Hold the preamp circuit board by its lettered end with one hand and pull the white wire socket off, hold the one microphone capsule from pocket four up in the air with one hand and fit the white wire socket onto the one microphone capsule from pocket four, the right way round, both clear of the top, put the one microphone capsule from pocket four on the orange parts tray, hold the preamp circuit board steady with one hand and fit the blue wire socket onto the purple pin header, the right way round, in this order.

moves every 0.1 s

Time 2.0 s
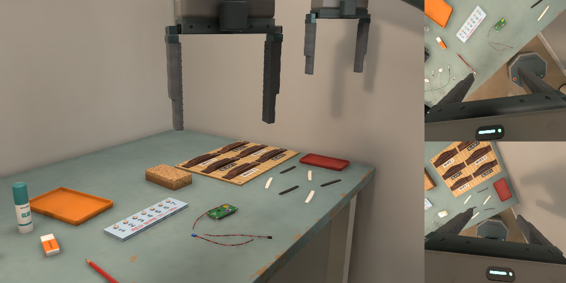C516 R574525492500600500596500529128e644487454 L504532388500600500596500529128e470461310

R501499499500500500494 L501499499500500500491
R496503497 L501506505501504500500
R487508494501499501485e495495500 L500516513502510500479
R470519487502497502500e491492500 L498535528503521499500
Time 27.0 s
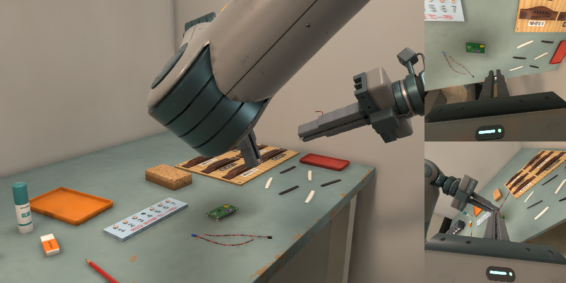C516 R542546427423542548559576529002e676538402 L522563434537593506538479590008e500516346

R512500503489518520500 L534474473492456488500
R501503501494511512500 L530478478493463490500e510510464
R494504501 L526482484495472492500e502502471
R492504500 L518488490497483495500e498498482
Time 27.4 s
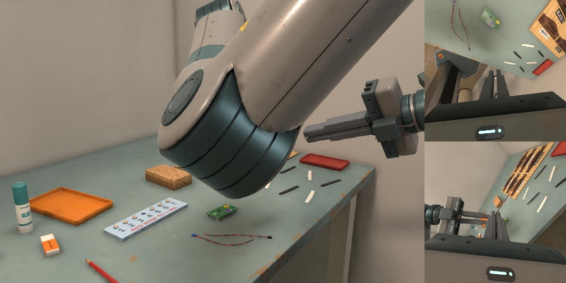C516 R544547427425533556547587512002e677542387 L532555426542589518490485598008e504520332

R494503500 L512492495499491497500e499499491
hold
hold
hold
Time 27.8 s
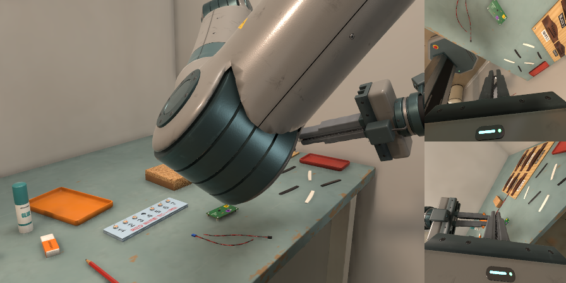C516 R542548427425534557547587511002e676542386 L535553425543588520482486597008e504520330

hold
hold
hold
R501499499
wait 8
R501501499496502500500
R500502499491503500500
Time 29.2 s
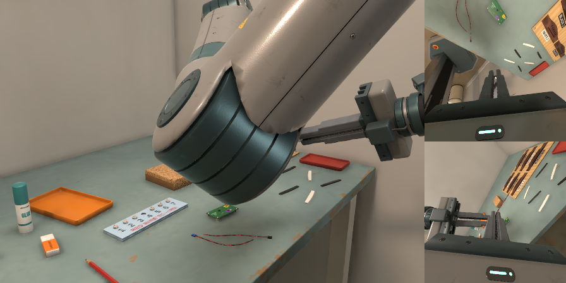C516 R542548427425534557548587510002e676542386 L535553425543588521482486597008e504520330

R499503499488504500500
R499503499488504500500
R500502499492503500500
hold
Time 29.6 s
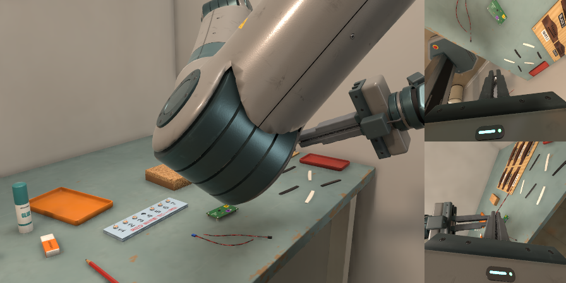C516 R541549427428542555548588496002e672542384 L535553425543588521482486597008e504520330

hold
hold
hold
hold
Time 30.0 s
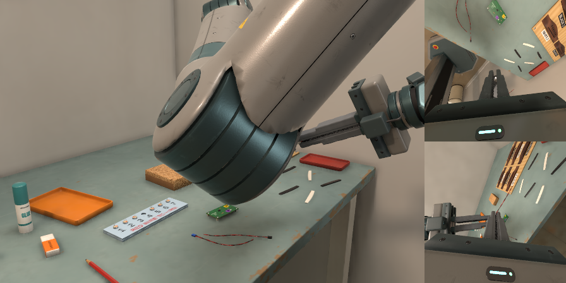C516 R541550427428542555548588495002e672542383 L535553425543588521482486597008e504520330

hold
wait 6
R500499499
hold
R499500499
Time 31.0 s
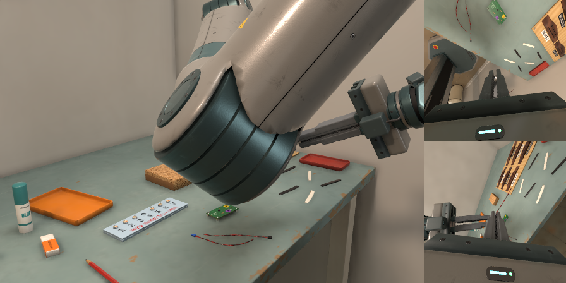C516 R541550427428542555548588495002e672542383 L535553425543588521482486597008e504520330

R499500499
R499500499
R499500499
hold
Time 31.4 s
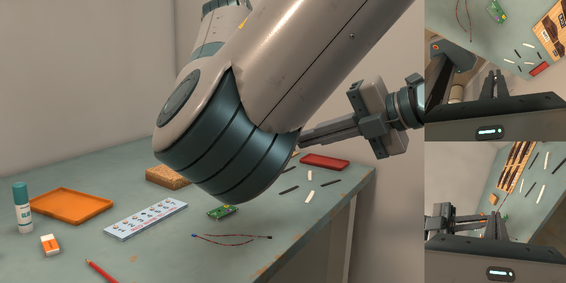C516 R540550427428542555548588495002e671542383 L535553425543588521482486597008e504519330

hold
hold
R499500499
R498500499
R497501499e496499504
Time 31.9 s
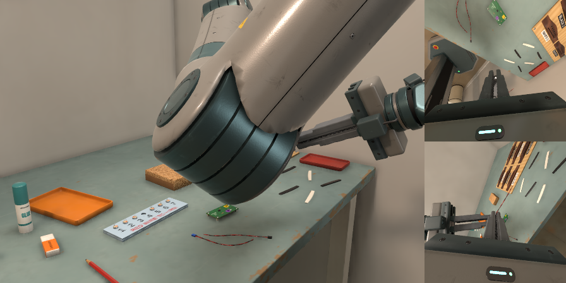C516 R540550427428542555548588495002e671542383 L535553425543588520482486597008e504519330

R497501499
hold
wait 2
R502499499
R503498500
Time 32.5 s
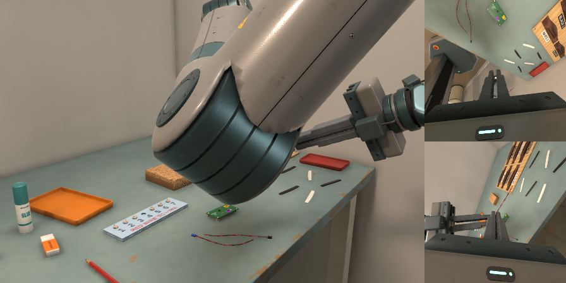C516 R539551427428542555548588495002e670542383 L535553424543588520482486597008e503519330

R503498500
hold
hold
R501499499
R500499499 L501499499
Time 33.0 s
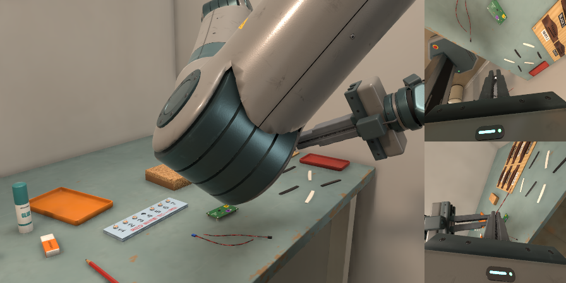C516 R540550427428542555548588495002e671542384 L535553425543588521482486597008e504520330

hold
hold
hold
R501499500500500500518
hold
